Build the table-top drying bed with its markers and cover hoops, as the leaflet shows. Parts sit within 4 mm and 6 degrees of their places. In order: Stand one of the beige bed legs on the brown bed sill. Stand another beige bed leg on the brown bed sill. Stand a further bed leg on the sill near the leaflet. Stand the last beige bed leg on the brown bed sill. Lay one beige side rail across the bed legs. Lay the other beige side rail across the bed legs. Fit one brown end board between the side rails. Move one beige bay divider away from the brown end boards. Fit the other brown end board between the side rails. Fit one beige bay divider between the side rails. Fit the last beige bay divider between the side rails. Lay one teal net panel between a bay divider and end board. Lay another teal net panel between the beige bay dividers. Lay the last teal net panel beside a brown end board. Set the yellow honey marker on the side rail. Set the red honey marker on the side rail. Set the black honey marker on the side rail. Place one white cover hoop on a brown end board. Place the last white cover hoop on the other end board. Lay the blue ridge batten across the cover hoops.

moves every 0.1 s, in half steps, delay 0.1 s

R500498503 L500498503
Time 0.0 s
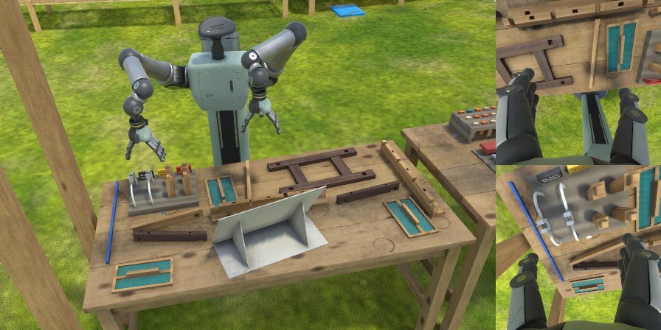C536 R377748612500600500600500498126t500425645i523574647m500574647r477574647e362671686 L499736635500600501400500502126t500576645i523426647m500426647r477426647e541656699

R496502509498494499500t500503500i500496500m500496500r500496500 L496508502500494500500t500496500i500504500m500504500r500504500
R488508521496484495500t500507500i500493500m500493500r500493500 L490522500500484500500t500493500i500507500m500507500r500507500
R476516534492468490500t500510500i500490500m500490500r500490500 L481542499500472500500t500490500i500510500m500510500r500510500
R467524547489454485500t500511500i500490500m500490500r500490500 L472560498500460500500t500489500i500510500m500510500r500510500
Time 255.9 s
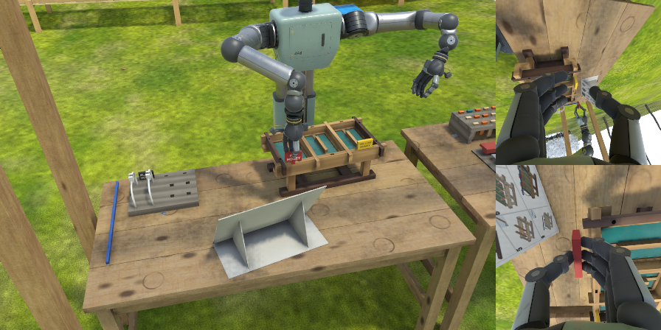C536 R535748607499600500478500598006t500486644i523511646m500510647r477509646e476650646 L676719666457582462526471408034t500527645i523475647m500475647r477475647e700671767

R611480558e583476493
R609480560500498500500e585486494
R605480557e583492497
R598484555501498498500e587480505
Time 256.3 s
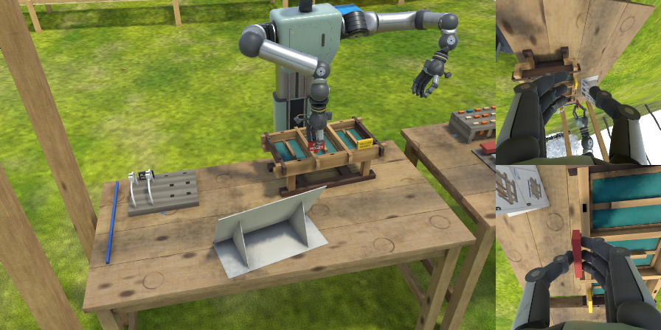C536 R559744619499600500477500597006t500486644i523511646m500510647r477509646e493646645 L676719666457582462526471408034t500527645i523475647m500475647r477475647e700671767

R579500544e576486507
R556520532
R527528517
R508526506
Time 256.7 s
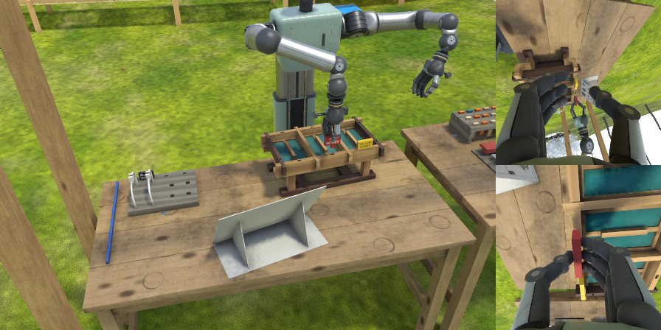C536 R576745627499600500476500597006t500486644i523511646m500510647r477509646e509644645 L676719667457582462526471408034t500527645i523475647m500475647r477475647e700671767

R497516500
hold
hold
hold
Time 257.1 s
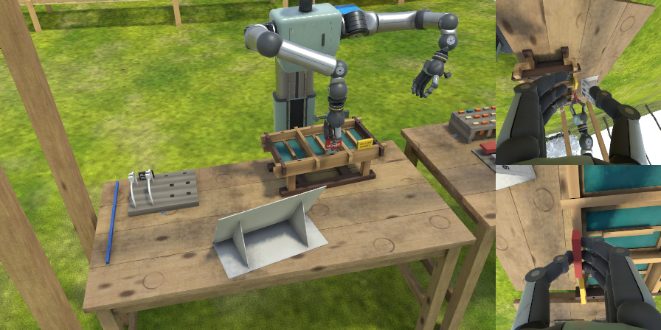C536 R576748627500600500476500597006t500486644i523511646m500510647r477509646e510647645 L676719666457582462526471408034t500527645i523475647m500475647r477475647e700671767

hold
hold
hold
R496498502
hold
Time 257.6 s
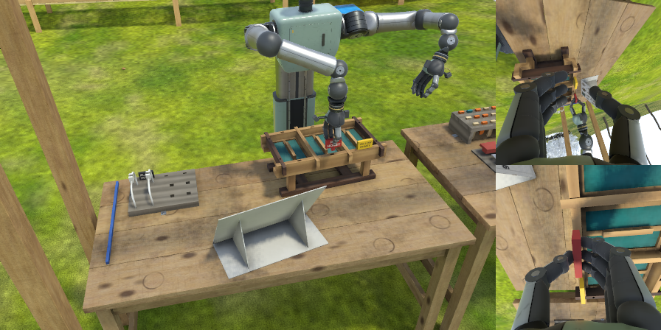C536 R576748627500600500476500597006t500486644i523511646m500510647r477509646e510647645 L676719666457582462526471408034t500527645i523475647m500475647r477475647e700671767

R495498504
hold
R495498504
R496498502
hold
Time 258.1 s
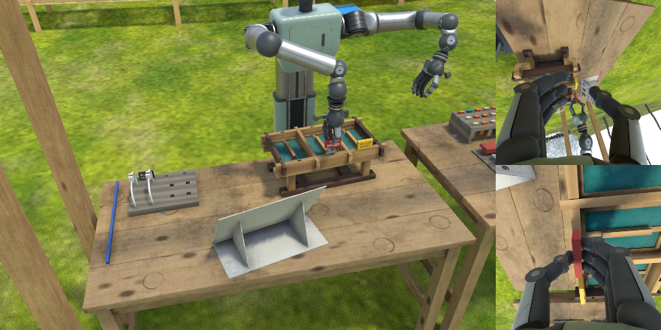C536 R575748628500600500476500597006t500486644i523511646m500510647r477509646e509647645 L676719666457582462526471408034t500527645i523475647m500475647r477475647e700671767

R497500500
R497512500501498498500
R496524502505494496500
R496526502505496496500
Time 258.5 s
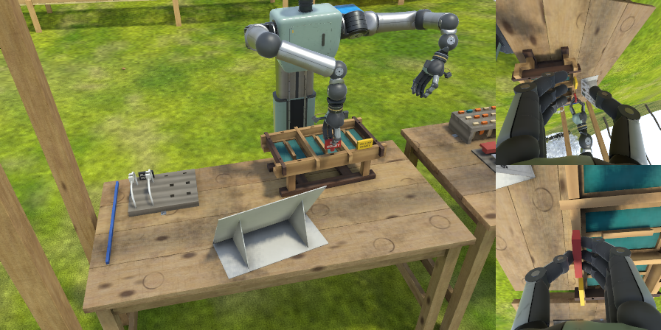C536 R575750628500600501475499597006t500486644i523511646m500510647r477509646e509647645 L676719667457582462526471408034t500527645i523475647m500475647r477475647e700671767

R497520500
R499520502
R498518503
R498518503
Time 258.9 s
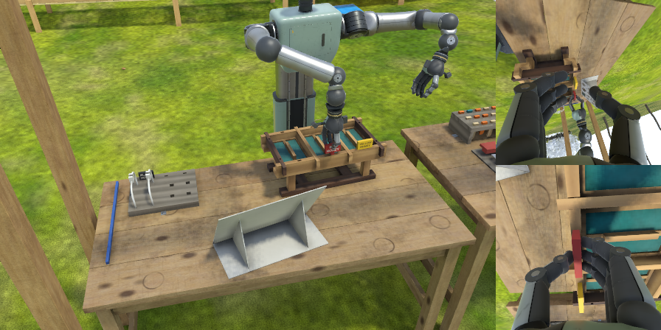C536 R575755628501600503474497596006t500486644i523511646m500510647r477509646e509651644 L676719666457582462526471408034t500527645i523475647m500475647r477475647e700671767

R497516500
R497510500
hold
Rt500526486i500486494m500480490
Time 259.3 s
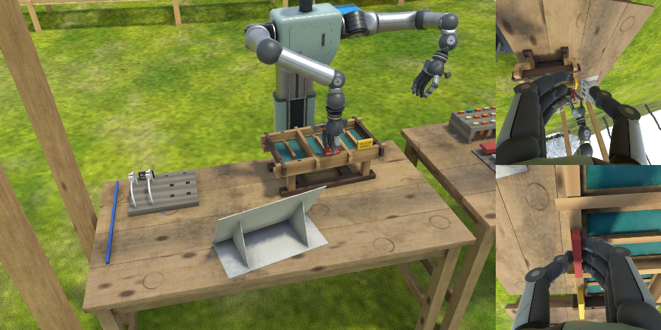C536 R575758627502600503474498596006t500486644i523511646m500510647r477509646e510653643 L676719667457582462526471408034t500527645i523475647m500475647r477475647e700671767

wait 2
R496498502t500515493i500492497m500489495r500491496
Rt500501500i500499500m500499500r500499500
Rt500499500i500501500m500501500r500501500
hold
Rt500500499i500501500m500501500r500501500
Ri500501500
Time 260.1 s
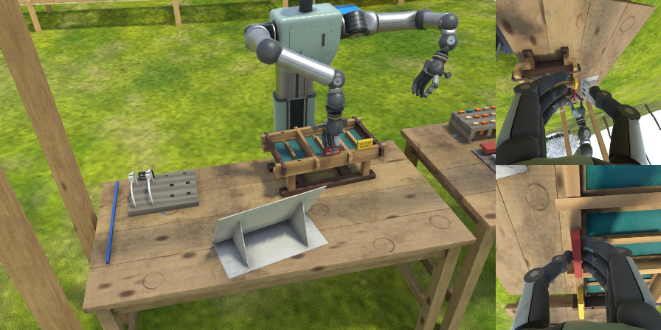C536 R575758628501600503474498596010t500484645i523512646m500511647r477511647e509653643 L676719666457582462526471408034t500527645i523475647m500475647r477475647e700671767

R499496502t500496500i500504500m500504500r500504500
R499482502t500496500m500505500
R499464502t500499500i500501500m500501500r500501500
R498448503t500497500i500503500m500505500r500505500
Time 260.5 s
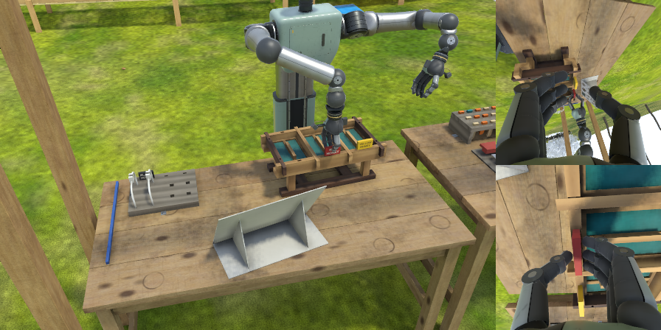C536 R575756627501600503474498596016t500481644i523515646m500515647r477514647e509652643 L676719666457582462526471408034t500527645i523475647m500475647r477475647e700671767

R493440503t500494500i500506500m500507500r500508500
R477452501500498500500t500495501
R454474499500496500500e465474505
R423498497500494500500i500502500
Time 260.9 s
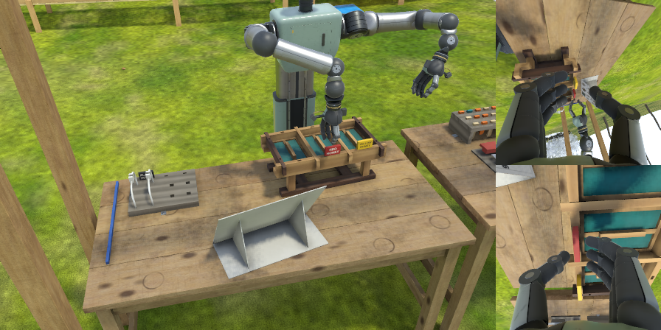C536 R572746627502600502473498596026t500477645i523520646m500521647r477521647e506646645 L676719667456582462526471408034t500527645i523475647m500475647r477475647e700671767

R401514494500492500500
R384524494500492500500i500501500
R381524495500492500500
R379526495500490500500
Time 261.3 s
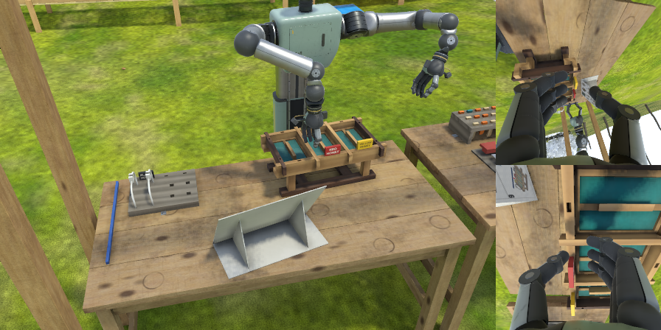C536 R551749626501600502467498595028t500476645i523522646m500522647r477522647e489645645 L676719666457582462526471408034t500527645i523475647m500475647r477475647e700671767

R383526496500490500500e412506521
R380526496500492500500
R381524495497492500500
R380526496497490500500e409532536
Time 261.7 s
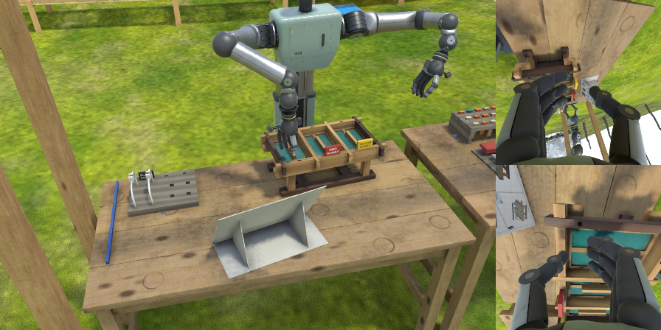C536 R525755624501600502461499592028t500476645i523522646m500522647r477522647e468647650 L676719667456582462526471408034t500527645i523475647m500475647r477475647e700671767

R380526496500490500500e414538539
R379528495500492500500e417544544
R380528494499492502500e425538547
R389530495499492502500
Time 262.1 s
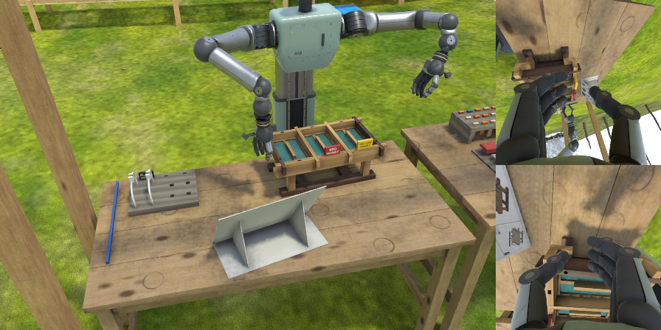C536 R499761623501600501455499589028t500476645i523522646m500522647r477522647e447654659 L676719666457582462526471408034t500527645i523475647m500475647r477475647e700671767

R400534496498492499500e447532544
R425548499500494500500e466538527
R454560499499496502500e487538508
R478552499e496534499
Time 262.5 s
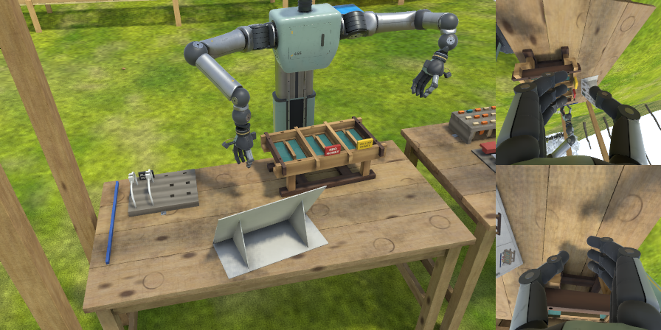C536 R480770622501600501450500587028t500476645i523522646m500522647r477522647e436661669 L675719667457582462526471408034t500527645i523475647m500475647r477475647e700672767

R493534500e502526497
R499516502
hold
hold
